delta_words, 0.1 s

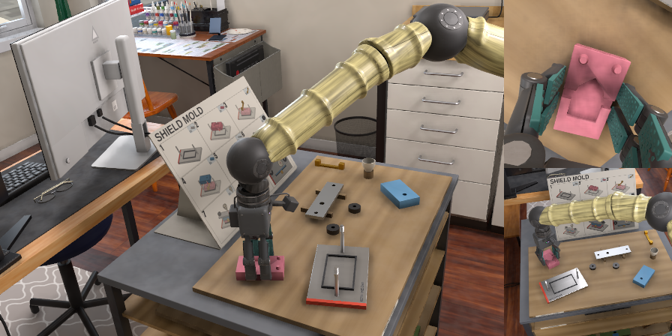R -41 658 864, 0 100 0, -10 0 -99, 60. Camera 698, -4 46 89, 100 9 0

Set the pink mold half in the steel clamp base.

R right 0 close 13
